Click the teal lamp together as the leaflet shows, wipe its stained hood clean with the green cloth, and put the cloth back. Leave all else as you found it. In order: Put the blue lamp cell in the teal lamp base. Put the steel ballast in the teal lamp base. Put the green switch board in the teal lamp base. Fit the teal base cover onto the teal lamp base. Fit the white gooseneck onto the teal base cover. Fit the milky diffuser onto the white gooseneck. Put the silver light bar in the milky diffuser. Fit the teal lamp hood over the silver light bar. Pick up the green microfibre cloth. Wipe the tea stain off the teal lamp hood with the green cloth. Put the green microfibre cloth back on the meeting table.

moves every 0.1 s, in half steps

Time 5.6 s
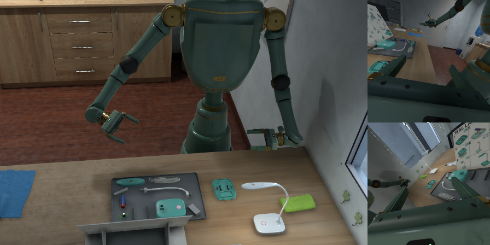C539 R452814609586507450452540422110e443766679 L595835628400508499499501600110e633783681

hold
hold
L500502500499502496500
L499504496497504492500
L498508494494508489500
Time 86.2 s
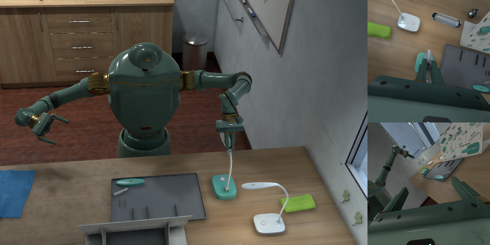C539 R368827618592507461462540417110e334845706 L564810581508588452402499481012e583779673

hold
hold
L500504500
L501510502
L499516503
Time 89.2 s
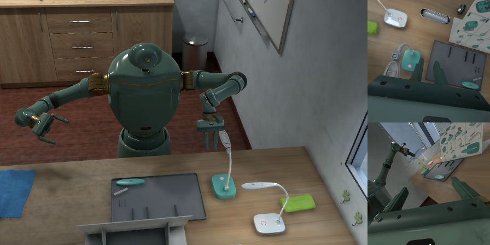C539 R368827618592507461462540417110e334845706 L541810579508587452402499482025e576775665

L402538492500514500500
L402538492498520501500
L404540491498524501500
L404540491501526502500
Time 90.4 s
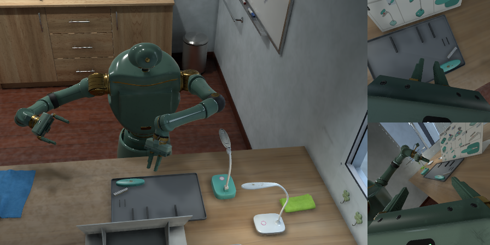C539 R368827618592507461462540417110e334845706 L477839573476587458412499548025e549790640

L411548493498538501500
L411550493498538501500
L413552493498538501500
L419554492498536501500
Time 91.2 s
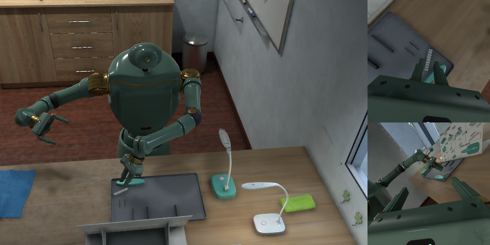C539 R368827618592507461462540417110e334845706 L446861570459587472442499582025e523807633

hold
hold
hold
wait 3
L502500499
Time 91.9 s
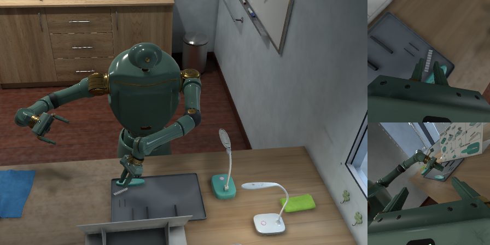C539 R368827618592507461462540417110e334845706 L446862570459587471442500582025e522808633

hold
hold
L501498502
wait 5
L493514498500502500500
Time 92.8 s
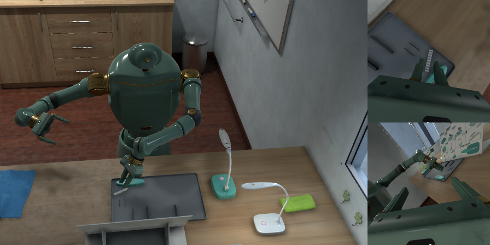C539 R368827618592507461462540417110e334845706 L446862570459587471442500582025e522808633

L487530498
L487536498
L490532497
L495526498
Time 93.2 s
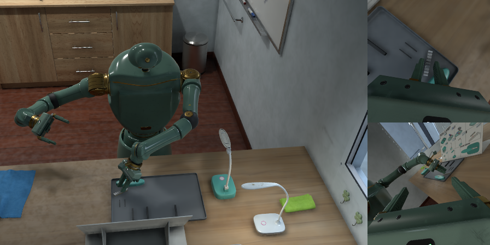C539 R368827618592507461462540417110e334845706 L443869569459587472443499582025e518813633

L496522499
L497512499
hold
hold
hold
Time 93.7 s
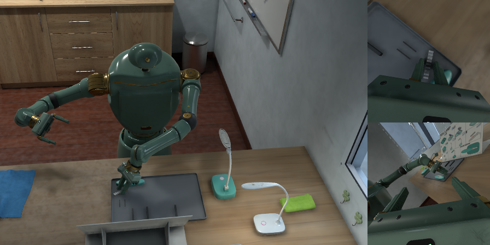C539 R368827618592507461462540417110e334845706 L443872569459587472443500582025e517815633

L501498502500502500475
hold
hold
L500500500
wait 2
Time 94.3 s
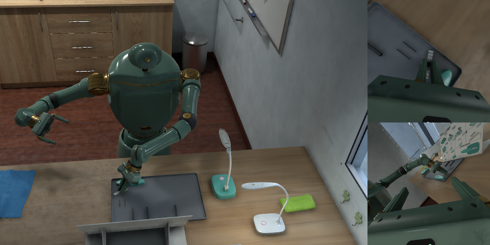C539 R368827618592507461462540417110e334845706 L443872569459587472444500583011e517815633

L501474502
L505448502500498500500
L524430507500494500500
L544422512500490500500
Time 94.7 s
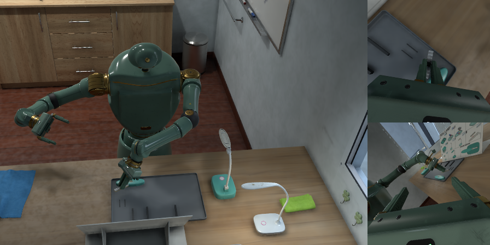C539 R368827618592507461462540417110e334845706 L445863569459587471442500581011e521809633

L561422517501486502500
L573430521501480502500
L580436523502478499500
L585440523502476499500
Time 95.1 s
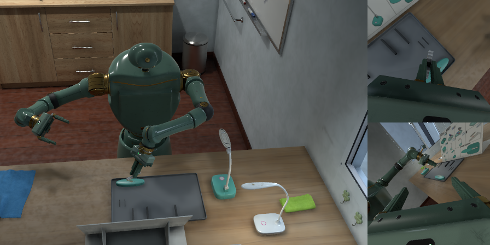C539 R368827618592507461462540417110e334845706 L460847573463586465431500572011e538798635

L586444523502474499500
L588446522502474499500
L589448524500474500500
L590450526499474498500e561458542
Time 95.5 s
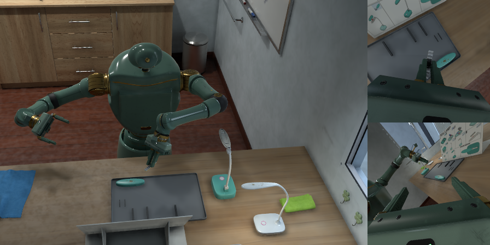C539 R368827618592507461462540417110e334845706 L479835578470586458418499557011e554790642

L591452525501474497500
L593452524502472499500
L593454524502472499500
L593456524502472499500
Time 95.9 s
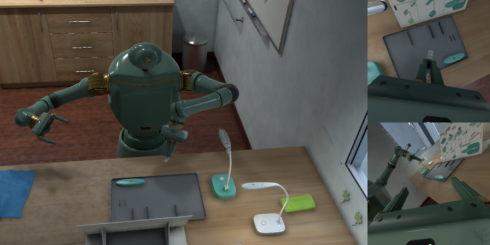C539 R368827618592507461462540417110e334845706 L499825584480586454408500539011e567782653

L594456526500470500500
L596456526500470500500
L596458526502472499500
L597458528501472497500
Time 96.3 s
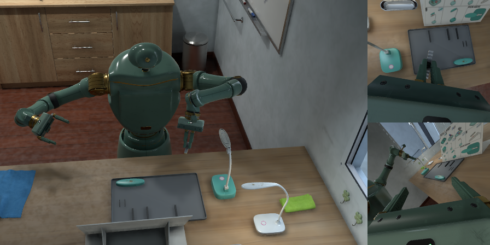C539 R368827618592507461462540417110e334845706 L520815589490586450402499518011e577779665

L597460528501470497500
L597462528502470499500
L597464528500470500500
L594466526499470498500e522490550
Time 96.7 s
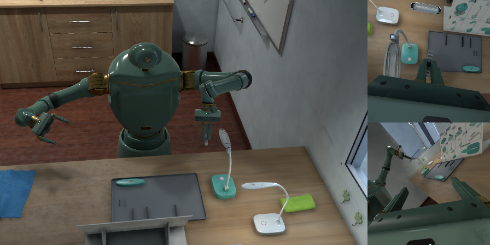C539 R368827618592507461462540417110e334845706 L541807595501586449400499496011e584778676

L578474523501474497500e514488540
L559484517502482499500
L533494510502490499500
L512498504
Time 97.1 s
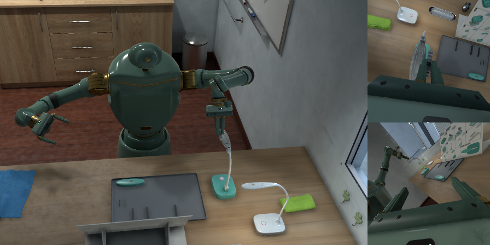C539 R368827618592507461462540417110e334845706 L554803599508587451402500482011e587777682

hold
hold
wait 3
L499500503
hold
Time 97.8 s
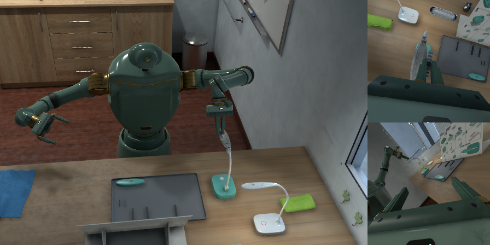C539 R368827618592507461462540417110e334845706 L554803599509587451402500482011e587776683

hold
hold
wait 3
L512506504
L524514508
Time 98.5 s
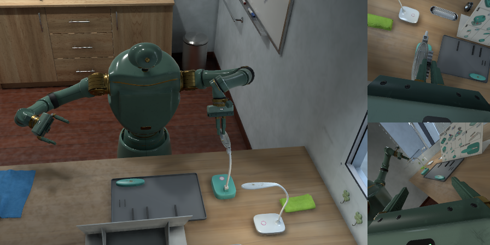C539 R368827618592507461462540417110e334845706 L556804599509587451402500482011e587777683

L529516509501502502500
L526516508503502501500
L517516505
L506514504
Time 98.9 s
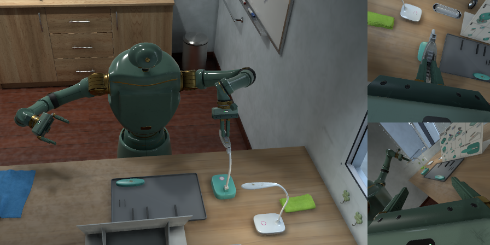C539 R368827618592507461462540417110e334845706 L560808600508587452401499483011e590780686

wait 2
L500500500
hold
L500500500500500500510
L501498502500500500508
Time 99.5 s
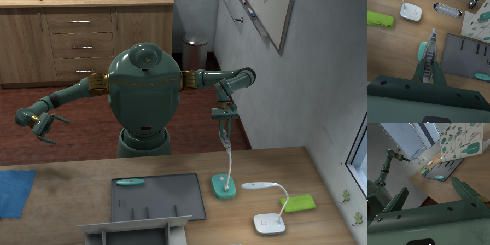C539 R368827618592507461462540417110e334845706 L560809601508587452401500483021e590781686

hold
hold
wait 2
L496476501
L489456504500504500500
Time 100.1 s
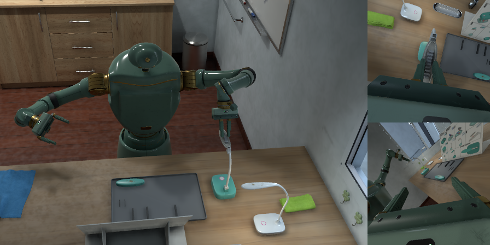C539 R368827618592507461462540417110e334845706 L560807601508587452401499483019e590780686

L458466508499514498500
L426490513499526498505
L407508514500536500500
L401518514500540500506
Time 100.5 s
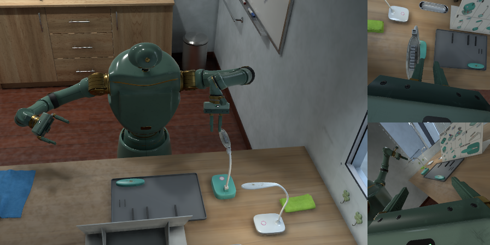C539 R368827618592507461462540417110e334845706 L546803603500587451400500501024e588778683

L401526514500542500500
L400530510500544500506e488500472
L400532505501544502500
L401534503501544502505
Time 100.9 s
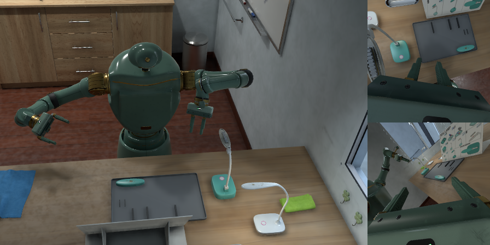C539 R368827618592507461462540417110e334845706 L524809605485587454405501533036e585778677

L404538498501544502500
L404540493500544500506
L405542489500544500500
L407542484499542503500
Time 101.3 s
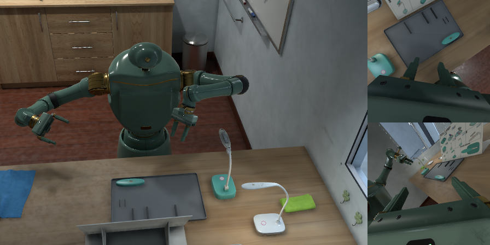C539 R368827618592507461462540417110e334845706 L503818604471588462421501562047e578780664

L412544478499542503500
L414548473498542501500e450520441
L415552470500540500500
L419552469501538502500
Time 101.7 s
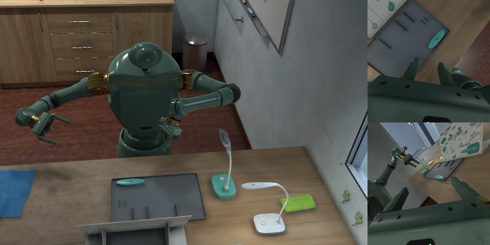C539 R368827618592507461462540417110e334845706 L484829598460588473444501583047e566785651

L422556466499538503500
L426560464498536501500
L430564465498534501500
L436570468498532501500
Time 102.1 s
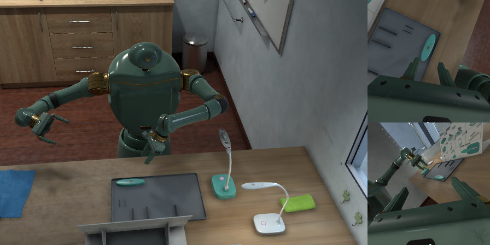C539 R368827618592507461462540417110e334845706 L468842590454587485470500595047e551794640

L443576471498526501500
L451578475498522501500
L467570484498514501500
L482556491498506501500
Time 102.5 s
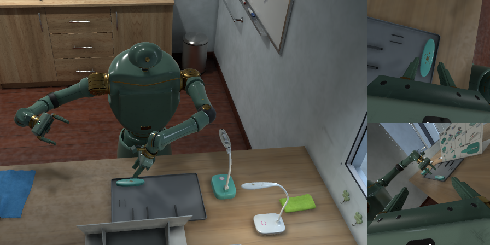C539 R368827618592507461462540417110e334845706 L457858585452587493486500599047e539804635

L492532496
hold
L501502502500500500500
hold
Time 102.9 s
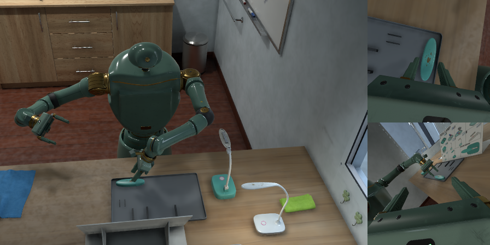C539 R368827618592507461462540417110e334845706 L456862585451587493487501599047e537807635

hold
L500498500
hold
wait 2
L487514500
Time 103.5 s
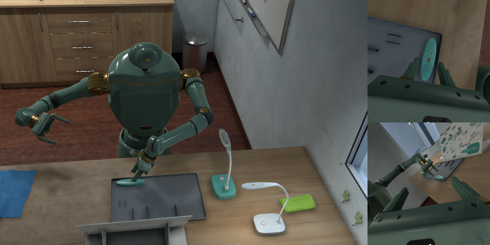C539 R368827618592507461462540417110e334845706 L456863584451587493487501599047e537807635

L474530499501500502500
L478534497
L489528500
L498516501
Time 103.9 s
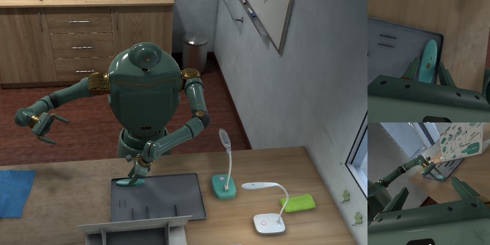C539 R368827618592507461462540417110e334845706 L452870584451587494487500599047e533811634

hold
hold
hold
L501498496
L502498489
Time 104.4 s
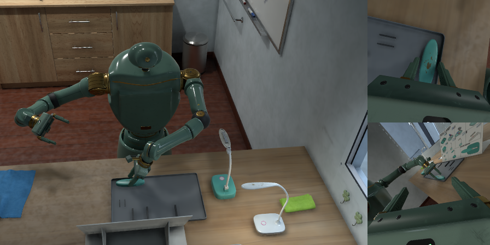C539 R368827618592507461462540417110e334845706 L452870584451587493487500599047e533812634

L502498487
L501500491
L501500496
hold
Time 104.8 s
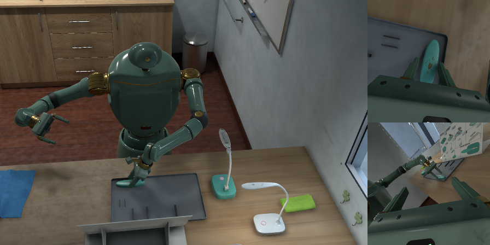C539 R368827618592507461462540417110e334845706 L452870581451587493487500599047e531812634

L501500502
L501502504
L501504504
L501510502
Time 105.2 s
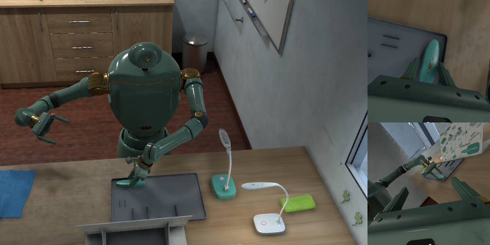C539 R368827618592507461462540417110e334845706 L452870582451587493487500599047e531812634

L500510500
L500506500
L501502502
hold
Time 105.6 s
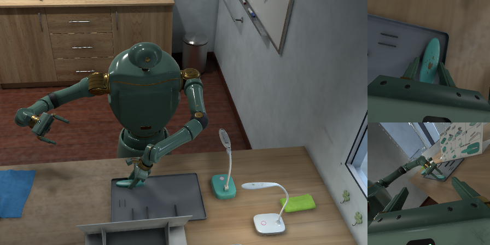C539 R368827618592507461462540417110e334845706 L452872582451587493487500599047e531813634

hold
hold
L498498501500500500479
hold
hold
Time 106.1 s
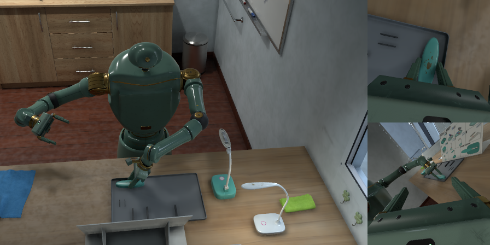C539 R368827618592507461462540417110e334845706 L452872582451587493487500599038e531813634

hold
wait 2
L503474501
L503444503
L507418508500496500500
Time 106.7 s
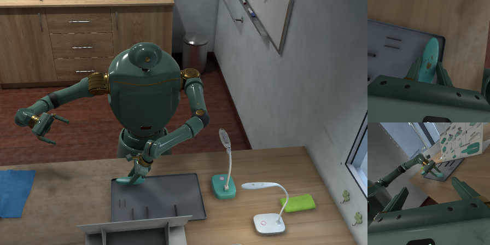C539 R368827618592507461462540417110e334845706 L453864582451587493486500599038e532810634

L513404512500492500500
L523400517502488499500
L532402525502482499500
L540406530500476500500
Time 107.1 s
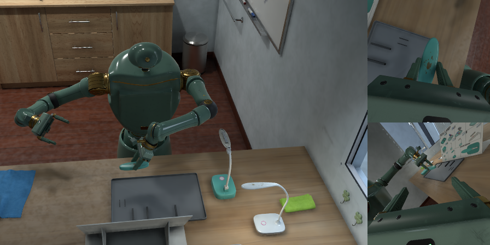C539 R368827618592507461462540417110e334845706 L459842586452587487474501597038e540797636

L548410534501472502500
L554416538503468501500
L557422541502464499500
L562424544502462499500
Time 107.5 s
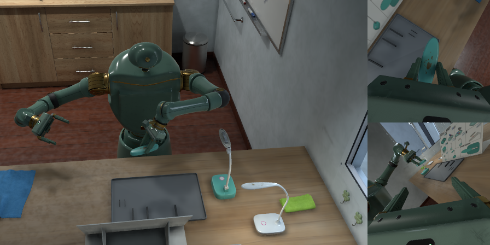C539 R368827618592507461462540417110e334845706 L471824595457587475450500587038e554785644

L565428545502460499500
L567434546500458500500
L568438550500456500500
L571442551502454499500
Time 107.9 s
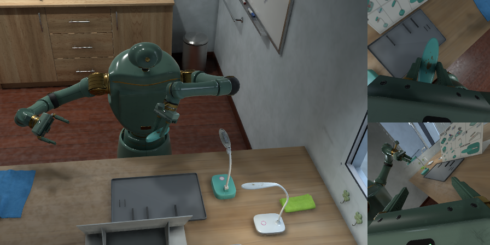C539 R368827618592507461462540417110e334845706 L486810605467586462425500566038e566775656

L573444551502454499500e535456564
L573448551502454499500
L575452552502452499500
L575454552502452499500
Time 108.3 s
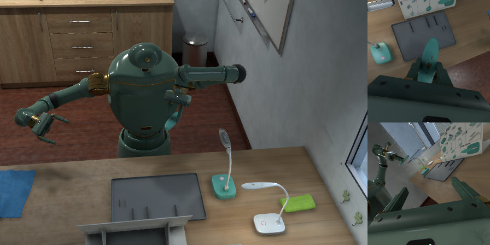C539 R368827618592507461462540417110e334845706 L502798616482586453406500535038e574767670

L574460553502454499500
L563474546502460499500e523496541
L548486534502468499500e516506520
L527494518502482499500e506506506
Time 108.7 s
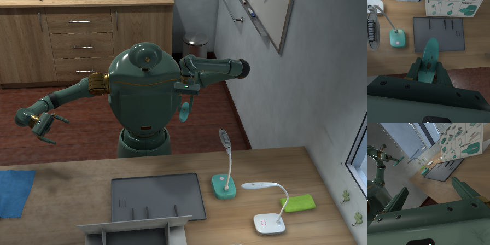C539 R368827618592507461462540417110e334845706 L514793625495587450400499509038e579766679

hold
hold
hold
hold
B501500502
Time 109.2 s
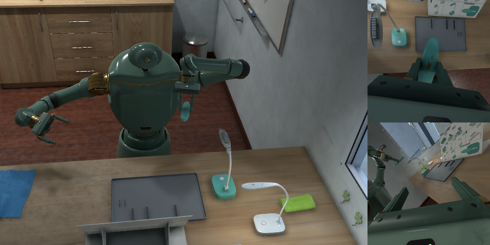C539 R368827618592507461462540417110e334845706 L514793625496587451400500508038e580766679

B504501504
B508502507
B512503509
B514503512
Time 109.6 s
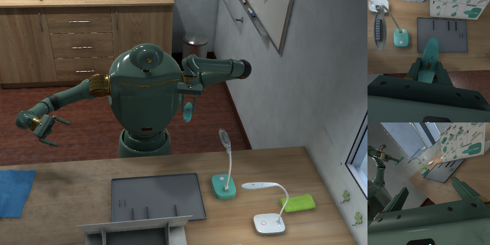C539 R372827613593507463464540416110e336845701 L518793623497587450400500506038e582766679

B517504514
B520505516
B521505518
B523506520
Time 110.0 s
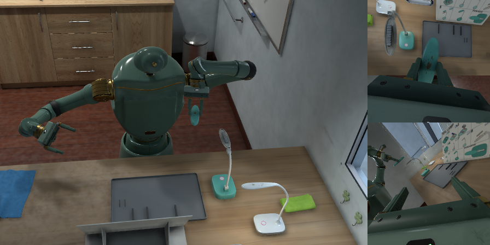C539 R381827601594507468468540414110e341845687 L527793618499587450400500502038e588766677

B525506521
B526506522
B527507523
B527507523
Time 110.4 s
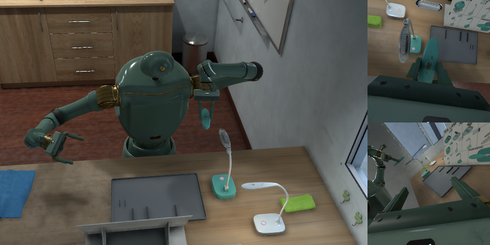C539 R395827586596507474474540412110e349845668 L539793612502587451400500495038e596766675

B527507523
B527507522
B526506521
B524505520
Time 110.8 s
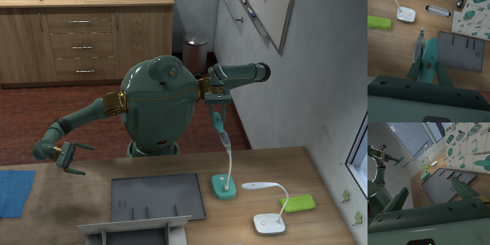C539 R411827571598507481480540411110e359845650 L552793607506587451401500488038e605766674

B522505519
B520505517
B518505515
B515504513
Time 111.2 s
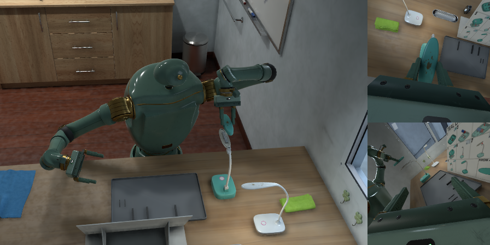C539 R423827560599507486485540410110e367845636 L563793604508587451402500483038e612766674

B512503510
B510502508
B506501505
hold
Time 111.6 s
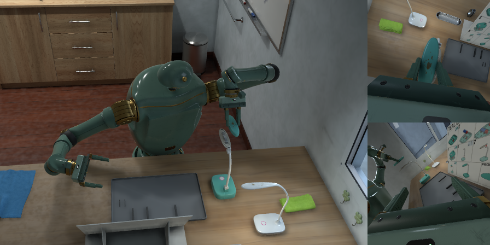C539 R429827555599507489487540410110e372845630 L568793602510587451402500480038e615766673

hold
hold
hold
hold
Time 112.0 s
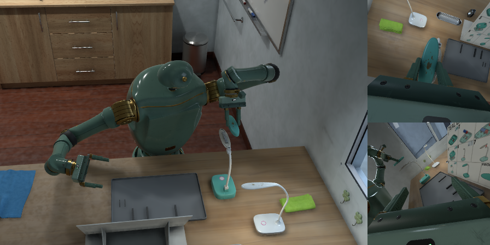C539 R429827555599507489487540409110e372845630 L568793603510587451402500480038e615766673

hold
L498518501
L497538499
L499546498
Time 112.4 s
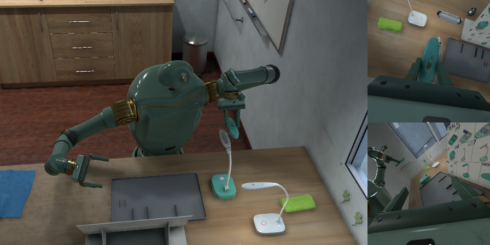C539 R429827555599507489487540409110e372845630 L567798602510587451402500480038e616768673

L497540499
L498524501
hold
hold
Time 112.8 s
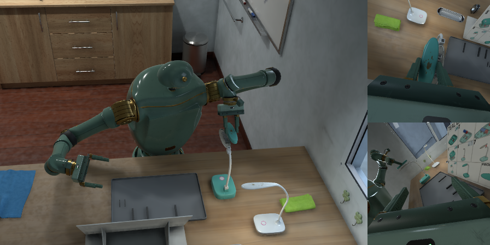C539 R429827555599507489487540409110e372845630 L567803602510587451402500480038e617770672

hold
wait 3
L482504498502502499500
L465510496
L464512494503500501500
